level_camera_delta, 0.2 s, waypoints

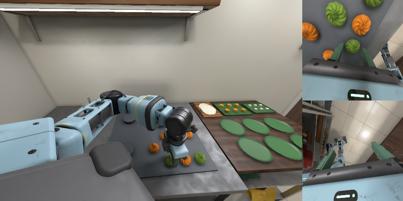R 399 160 -253, 0 100 0, 66 0 -75, 110. L 87 430 239, 0 100 0, 20 1 -98, 54. Base. Head 49 32. Camera 1313, 0 52 85, 100 0 0

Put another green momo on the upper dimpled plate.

L499517500500500499497 B500500500
